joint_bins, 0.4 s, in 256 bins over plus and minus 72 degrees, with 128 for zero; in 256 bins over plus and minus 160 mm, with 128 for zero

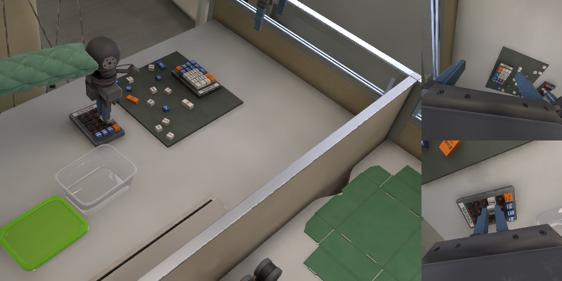R joints 59 52 -77 123 -112 91 -9, 608 -191 59, -1 0 -100, 98 -21 0, 16. L joints 85 47 -79 98 88 -97 50, 820 257 286, 0 0 -100, 0 -100 0, 110. Torso joints 662. Camera 1388 -928 1088, -35 61 -72, 78 61 13

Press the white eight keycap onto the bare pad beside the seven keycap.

128 129 128 128 128 127 126 25 128 128 128 128 128 128 128 255 128
